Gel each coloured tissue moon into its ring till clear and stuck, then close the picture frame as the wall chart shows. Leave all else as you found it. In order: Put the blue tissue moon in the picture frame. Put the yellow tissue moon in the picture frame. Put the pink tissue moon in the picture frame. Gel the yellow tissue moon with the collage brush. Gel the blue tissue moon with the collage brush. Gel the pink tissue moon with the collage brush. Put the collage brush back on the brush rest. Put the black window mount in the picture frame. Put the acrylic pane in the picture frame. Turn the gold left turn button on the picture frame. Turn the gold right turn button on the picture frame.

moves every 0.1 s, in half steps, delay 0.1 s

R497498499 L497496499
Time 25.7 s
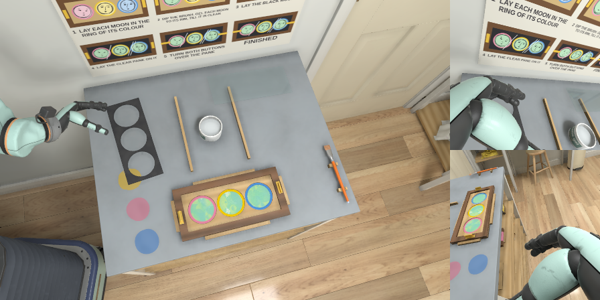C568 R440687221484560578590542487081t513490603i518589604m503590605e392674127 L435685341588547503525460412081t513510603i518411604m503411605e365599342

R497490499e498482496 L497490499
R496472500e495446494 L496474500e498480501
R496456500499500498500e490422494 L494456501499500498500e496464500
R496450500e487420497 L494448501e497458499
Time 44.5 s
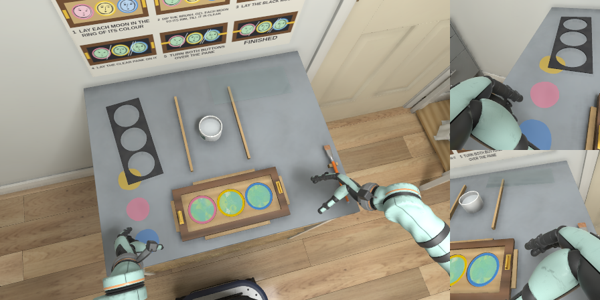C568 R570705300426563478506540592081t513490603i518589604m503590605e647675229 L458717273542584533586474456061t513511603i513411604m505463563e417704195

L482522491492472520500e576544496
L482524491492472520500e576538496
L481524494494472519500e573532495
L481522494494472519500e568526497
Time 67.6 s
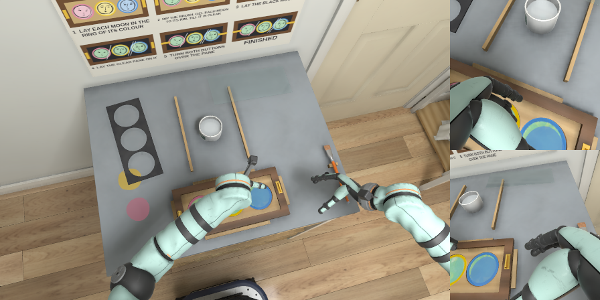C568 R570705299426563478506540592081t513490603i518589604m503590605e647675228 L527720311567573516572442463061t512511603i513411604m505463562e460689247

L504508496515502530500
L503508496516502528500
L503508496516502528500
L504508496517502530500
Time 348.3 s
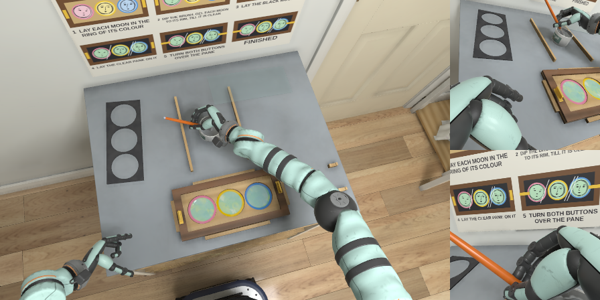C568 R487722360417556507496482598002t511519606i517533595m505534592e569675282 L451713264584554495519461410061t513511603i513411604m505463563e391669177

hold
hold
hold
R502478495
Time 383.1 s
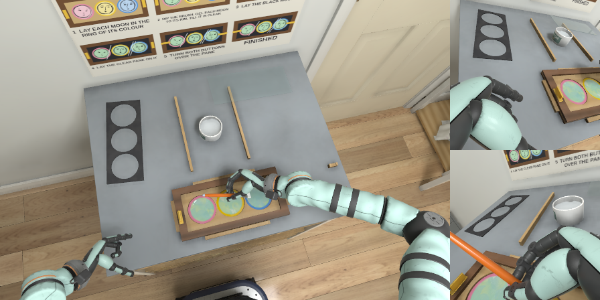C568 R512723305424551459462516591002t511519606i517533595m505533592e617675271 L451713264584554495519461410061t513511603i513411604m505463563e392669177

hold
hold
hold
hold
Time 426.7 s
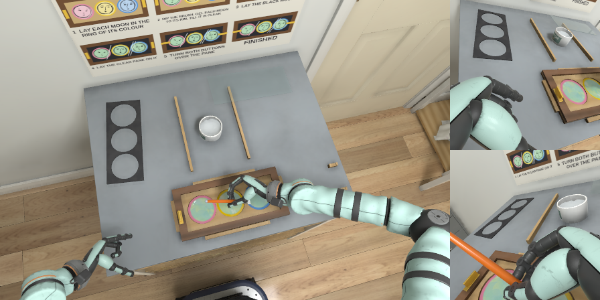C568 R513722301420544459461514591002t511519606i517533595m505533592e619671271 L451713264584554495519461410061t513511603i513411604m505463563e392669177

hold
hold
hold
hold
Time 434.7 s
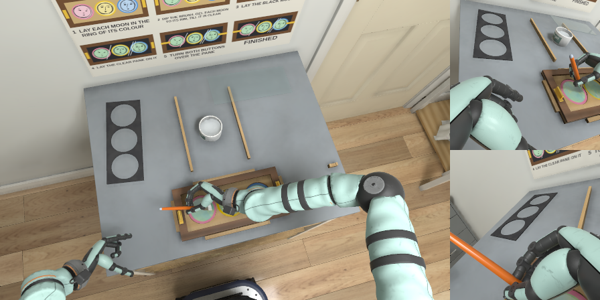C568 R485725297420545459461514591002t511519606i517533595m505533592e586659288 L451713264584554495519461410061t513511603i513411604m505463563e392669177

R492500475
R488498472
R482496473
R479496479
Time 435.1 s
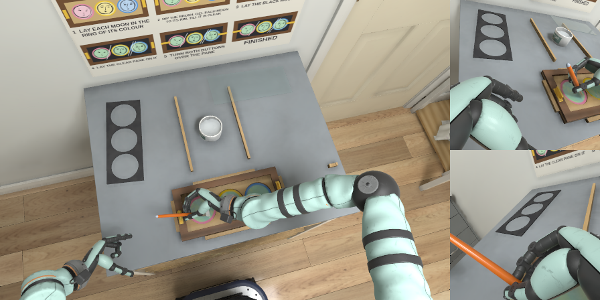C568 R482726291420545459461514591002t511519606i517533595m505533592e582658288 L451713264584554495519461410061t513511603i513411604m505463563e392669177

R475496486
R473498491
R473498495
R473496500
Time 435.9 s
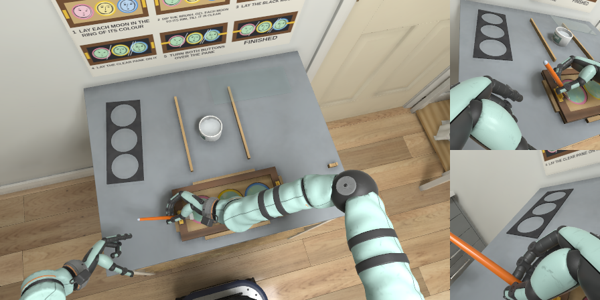C568 R472724291421545459461514591002t511519606i517533595m505533592e572656289 L451714264584554495519461410061t513511603i513411604m505463563e392669177

R509486513
R513500527
R511510521
R504514509
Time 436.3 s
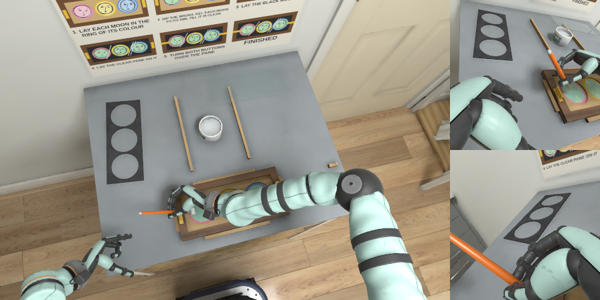C568 R473723295421545459461514591002t511519606i517533595m505533592e574656289 L451713264584554495519461410061t513511603i513411604m505463563e392669177

R493510499
R486504494
R485496492
R488490495
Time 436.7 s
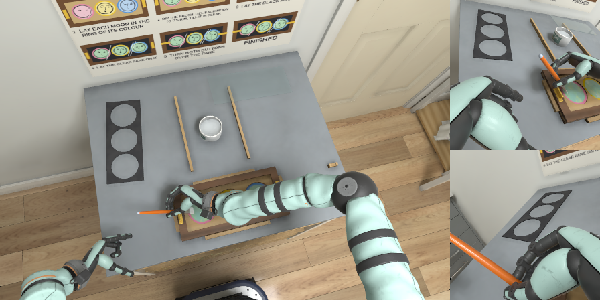C568 R471725295421545459461514591002t511519606i517533595m505533592e572659288 L451713264584554495519461410061t513511603i513411604m505463563e392669177

R495482498
R502474499
R504480498
hold
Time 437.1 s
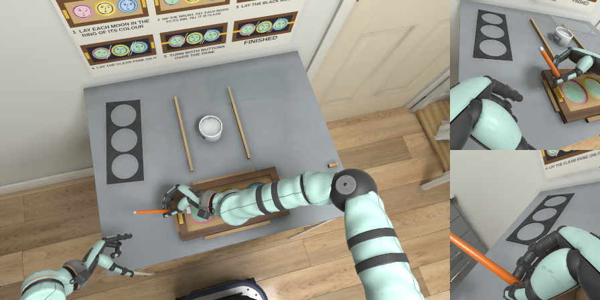C568 R470722294421545459461514591002t511519606i517533595m505533592e571655289 L451713264584554495519461410061t513511603i513411604m505463563e392669177

hold
hold
hold
hold
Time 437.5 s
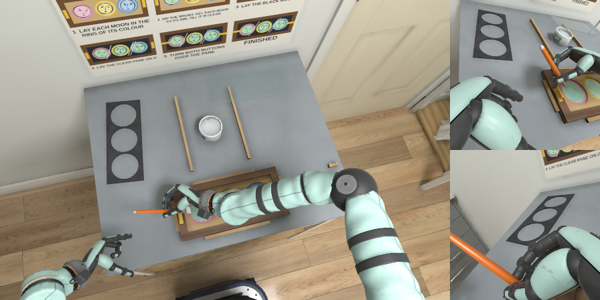C568 R470722294421545459461514591002t511519606i517533595m505533592e571655289 L451713264584554495519461410061t513511603i513411604m505463563e392669177

hold
hold
hold
hold
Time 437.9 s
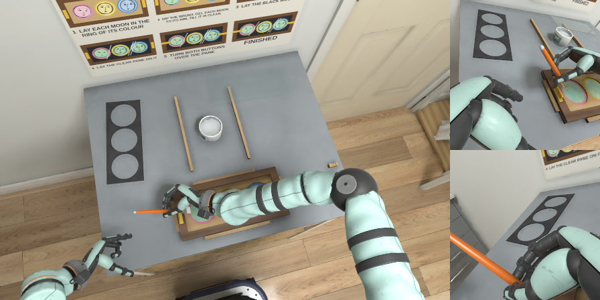C568 R470722294421545459461514591002t511519606i517533595m505533592e571655289 L451713264584554495519461410061t513511603i513411604m505463563e392669177

hold
hold
hold
hold
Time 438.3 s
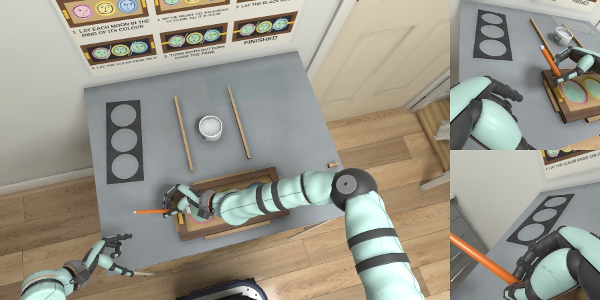C568 R470722294421545459461514591002t511519606i517533595m505533592e571655289 L451713264584554495519461410061t513511603i513411604m505463563e392669177

hold
hold
hold
R502494499
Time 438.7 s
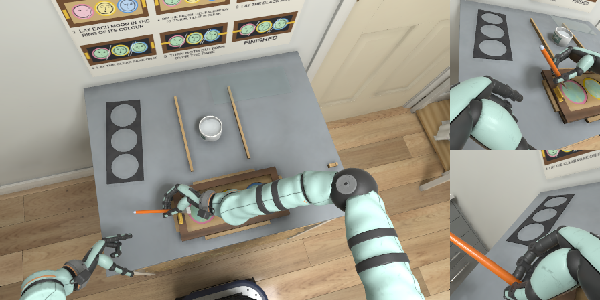C568 R470722294421545459461514591002t511519606i517533595m505533592e571655289 L451713264584554495519461410061t513511603i513411604m505463563e392669177

R504482507
R508466516
R512452532
R515446548503504501500
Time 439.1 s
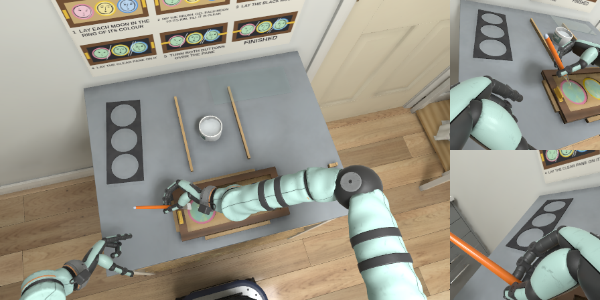C568 R471717297421545459461514591002t511519606i517533595m505533592e572652289 L451713264584554495519461410061t513511603i513411604m505463563e392669177

R522460567510510502500
R525478581514512502500
R527488590516516501500
R528490593516518501500
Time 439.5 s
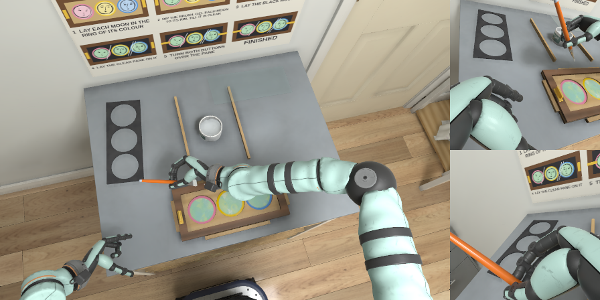C568 R475710317417548471470505595002t511519606i517533595m505533592e577649290 L451713264584554495519461410061t513511603i513411604m505463563e392669177

R528492593516516501500
R528492591516516501500
R529492590517518503500
R528492591517518503500
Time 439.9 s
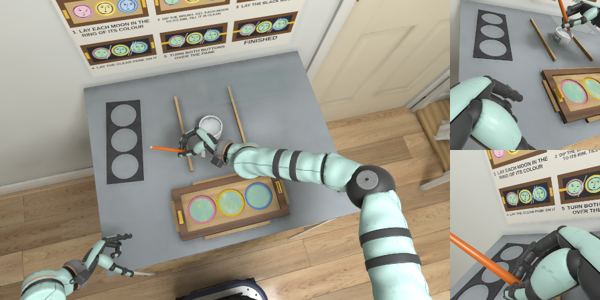C568 R480709336414550485480494598002t511519606i517533595m505533592e579653289 L451713264584554495519461410061t513511603i513411604m505463563e392669177

R526492588517516503500
R522496581516516501500e480556487
R520510562512514501500e473556482
R516528541508510503500e464548482
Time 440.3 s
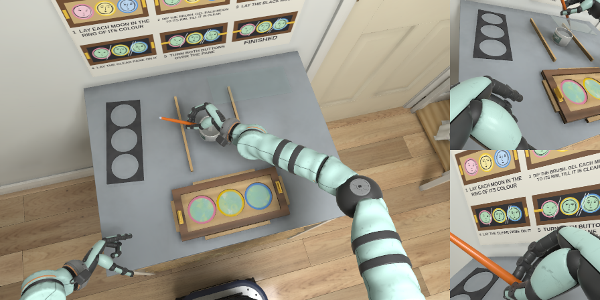C568 R485709355413550500491483598002t511519606i517533595m505533592e577663287 L451714264584554495519461410061t513511603i513411604m505463563e391669177

R510542520505506502500
R503548501
R501538497
R501528497
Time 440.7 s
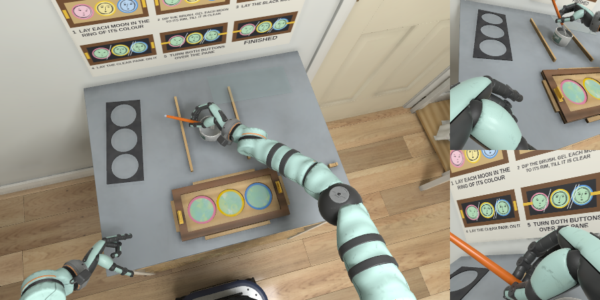C568 R487719359413549504494480598002t511519606i517533595m505533592e567670284 L451713264584554495519461410061t513511603i513411604m505463563e391669177

R501512497
hold
R503496496
hold
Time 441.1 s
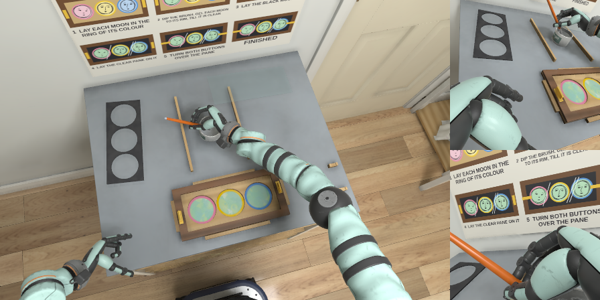C568 R487721359413549505494480598002t511519606i517533595m505533592e565671283 L451713264584554495519461410061t513511603i513411604m505463563e391669177

hold
hold
hold
R504494494
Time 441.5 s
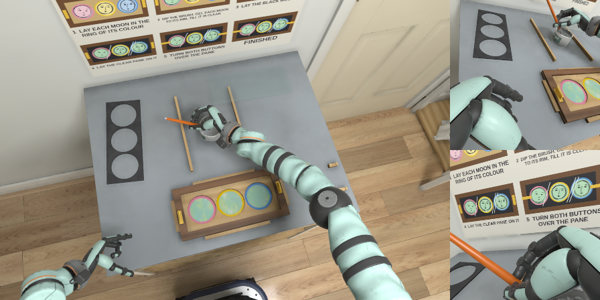C568 R487721359413549505494480598002t511519606i517533595m505533592e565672283 L451713264584554495519461410061t513511603i513411604m505463563e391669177

hold
hold
hold
hold
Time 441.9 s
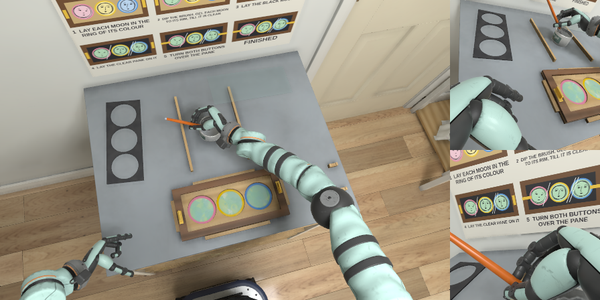C568 R487721359413549505494480598002t511519606i517533595m505533592e566672283 L451713264584554495519461410061t513511603i513411604m505463563e391669177

hold
hold
hold
hold
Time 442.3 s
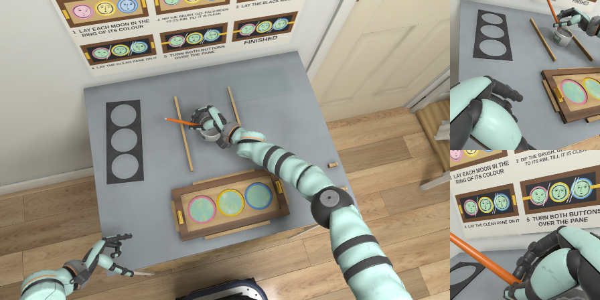C568 R487721359413549505494480598002t511519606i517533595m505533592e566672283 L451713264584554495519461410061t513511603i513411604m505463563e391669177

hold
hold
hold
hold
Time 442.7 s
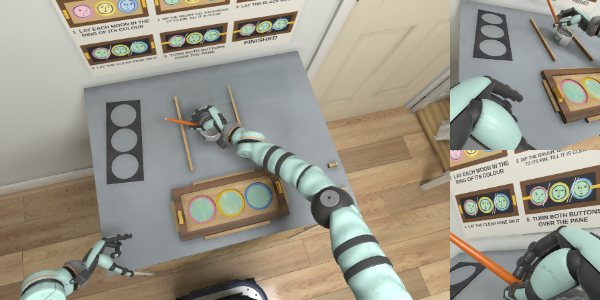C568 R487721359413549505494480598002t511519606i517533595m505533592e566672283 L451713264584554495519461410061t513511603i513411604m505463563e391669177

hold
hold
hold
hold
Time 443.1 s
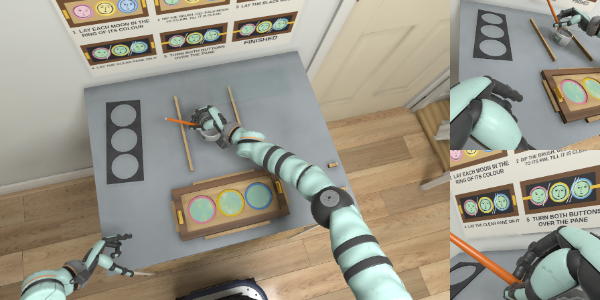C568 R487721359413549505494480598002t511519606i517533595m505533592e566672283 L451713264584554495519461410061t513511603i513411604m505463563e391669177

hold
hold
hold
R503478496
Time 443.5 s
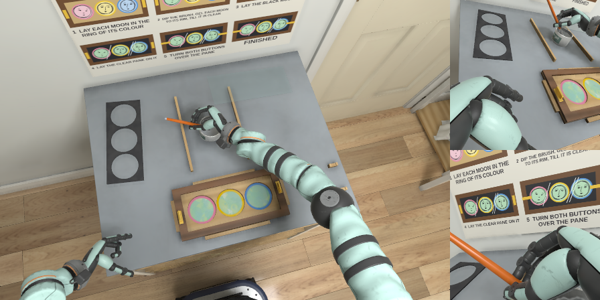C568 R487721359413549505494480598002t511519606i517533595m505533592e566672283 L451713264584554495519461410061t513511603i513411604m505463563e391669177

R503458496
R505444493497498499500
R502440486496496500500
R502456472489488501500
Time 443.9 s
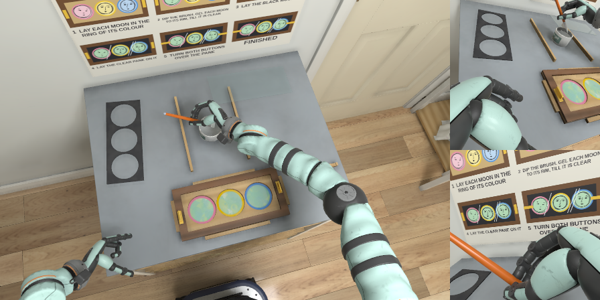C568 R487711359413550503493482598002t511519606i517533595m505533592e575669285 L451713264584554495519461410061t513511603i513411604m505463563e391669177

R507478461482478500500
R513492458477476498500
R514496457472476498500
R515498454472474498500
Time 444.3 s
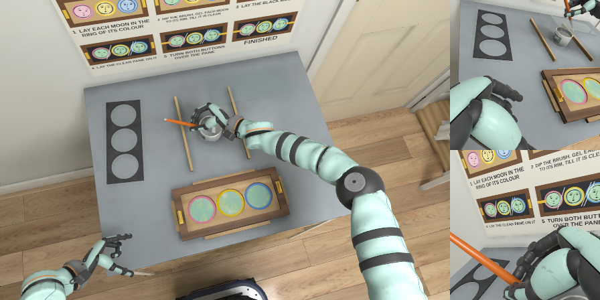C568 R488709349415548481477498597002t511519606i517533595m505533592e573651290 L451714264584554495519461410061t513511603i513411604m505463563e391669177

R515500450474474497500
R521506434479478497500
R527514420485484496500
R533520414
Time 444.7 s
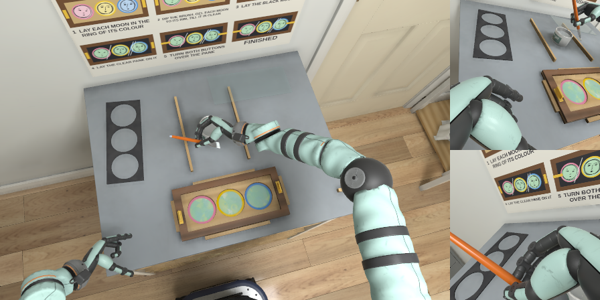C568 R492711335420546461463513592002t511519606i517533595m505533592e576644290 L451714264584554495519461410061t513511603i513411604m505463563e392669177

R533524410496496500500
R534524407
R534524407
R530522416
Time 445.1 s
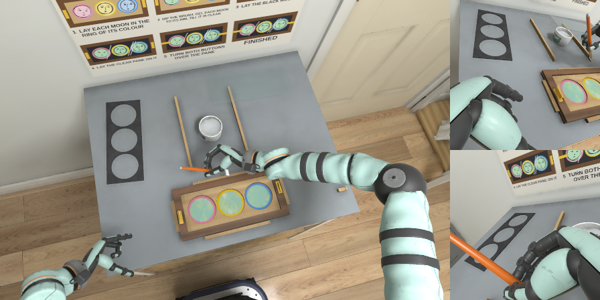C568 R498716318420545460462514591002t511519606i517533595m505533592e591648289 L451713264584554495519461410061t513511603i513411604m505463563e392669177

R523520426
R521514438
R519508453
R511504468
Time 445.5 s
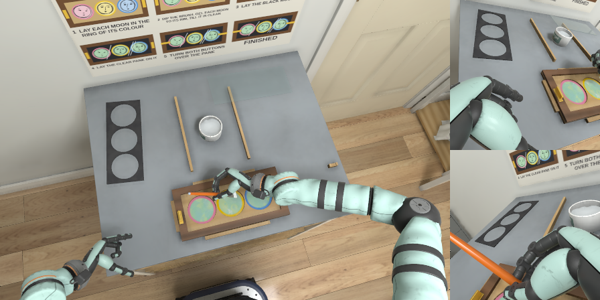C568 R503720304421545459461515591002t511519606i517533595m505533592e610670277 L451713264584554495519461410061t513511603i513411604m505463563e391669177

hold
R500500496
hold
hold
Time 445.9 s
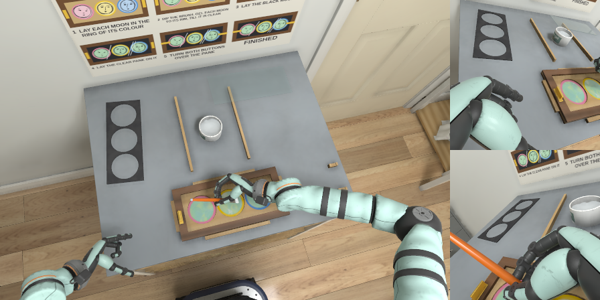C568 R504721302421545459461515591002t511519606i517533595m505533592e613675274 L451714264584554495519461410061t513511603i513411604m505463563e392669177

hold
hold
hold
hold
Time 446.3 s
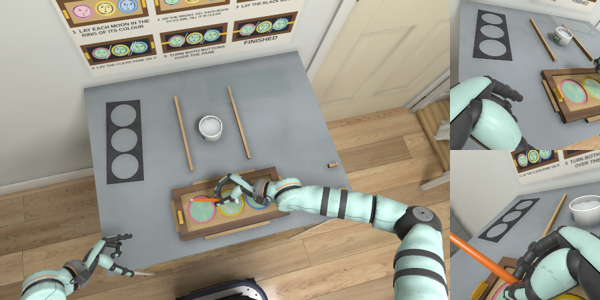C568 R504721302421545459461515591002t511519606i517533595m505533592e613675274 L451713264584554495519461410061t513511603i513411604m505463563e392669177

hold
R506510499
R511522499
R515518499
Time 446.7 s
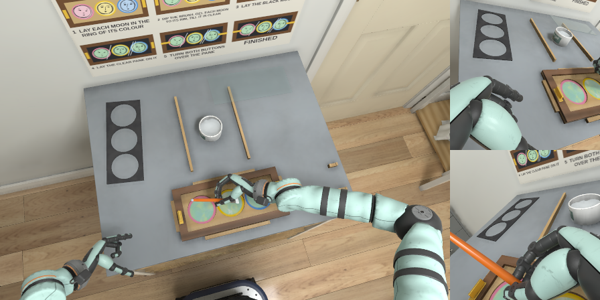C568 R505723302420544459461515591002t511519606i517533595m505533592e613674274 L451713264584554495519461410061t513511603i513411604m505463563e392669177

R518508505
R509504509502500499500
R496502511
R486498512
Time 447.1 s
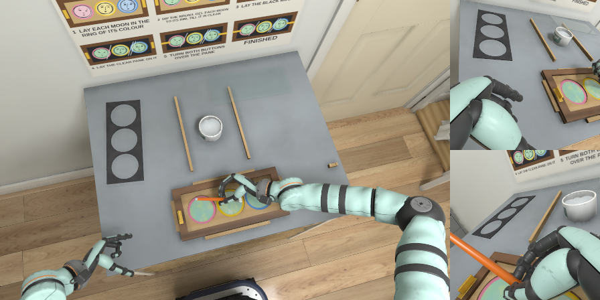C568 R507726303420545459461514591002t511519606i517533595m505533592e611668277 L451713264584554495519461410061t513511603i513411604m505463563e391669177

R479496517
R475496512
R475496508
R474496502
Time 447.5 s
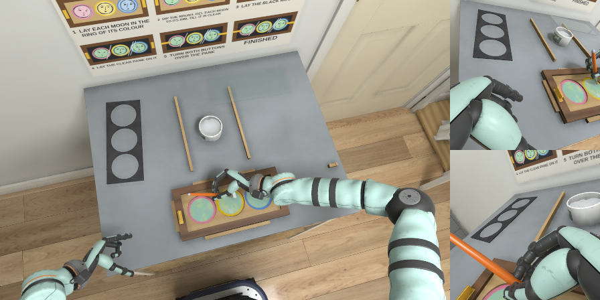C568 R502726307421545459461514591002t511519606i517533595m505533592e605665281 L451714264584554495519461410061t513511603i513411604m505463563e392669177

R471496496
R473498491
R476498487
R478498482
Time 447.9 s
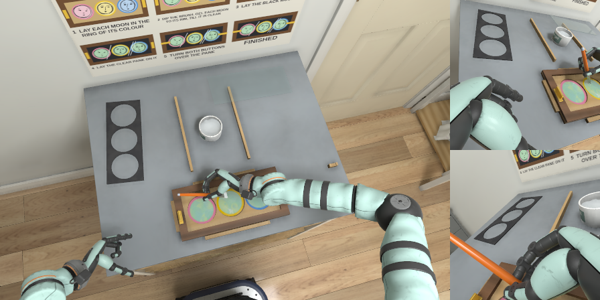C568 R495726306421545459461514591002t511519606i517533595m505533592e602675278 L451713264584554495519461410061t513511603i513411604m505463563e392669177

R480496478
R486496476
R489498474
R493496477
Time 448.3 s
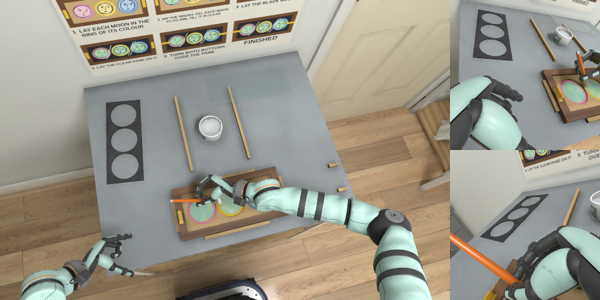C568 R491726301421545459461514591002t511519606i517533595m505533592e602686272 L451713264584554495519461410061t513511603i513411604m505463563e391669177

R497490481
R499480489
R505476497
R527484505
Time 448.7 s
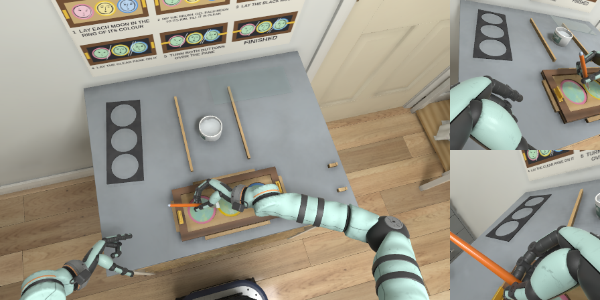C568 R490723299421545459461514591002t511519606i517533595m505533592e603687270 L451713264584554495519461410061t513511603i513411604m505463563e392669177

R551494508
R563500509
R561504510
R546508508
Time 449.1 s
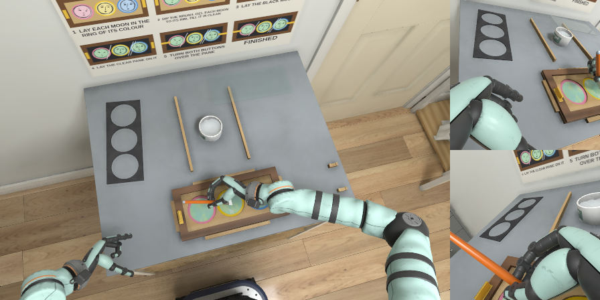C568 R502723301420545459461514591002t511519606i517533595m505533592e612678272 L451713264584554495519461410061t513511603i513411604m505463563e392669177

R531510505
R521508501
R511506495
R500502482
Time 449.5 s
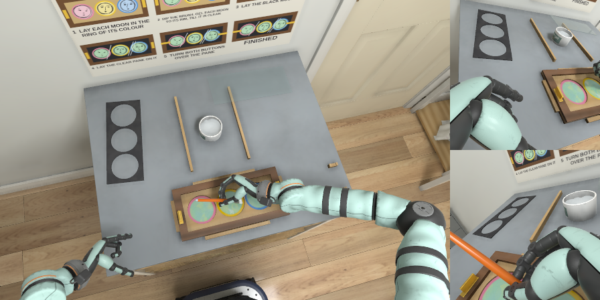C568 R507726302420545459461514591002t511519606i517533595m505533592e613671275 L451714264584554495519461410061t513511603i513411604m505463563e392669177

R493498472
R490496471
R486496471
R479498477
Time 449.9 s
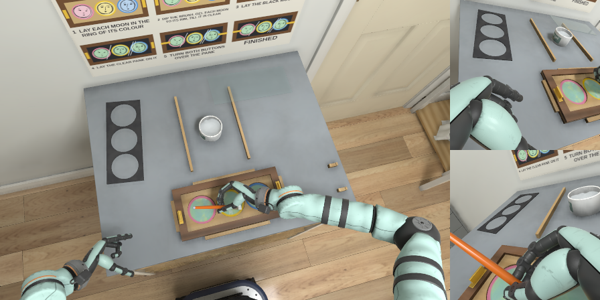C568 R505726296421545459461514591002t511519606i517533595m505533592e615683267 L451713264584554495519461410061t513511603i513411604m505463563e392669177

R476498483
R473498487
R473496491
R473496495
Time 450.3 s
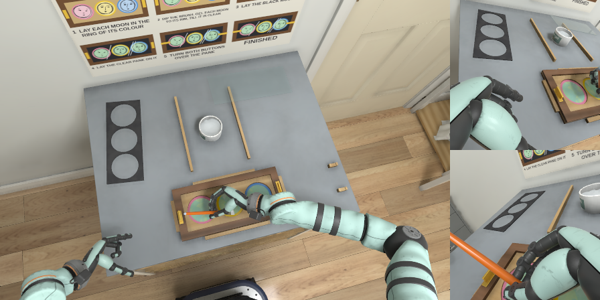C568 R500726294421545459461514591002t511519606i517533595m505533592e612688265 L451713264584554495519461410061t513511603i513411604m505463563e392669177

R471496501
R473498509
R478498513
R482494513
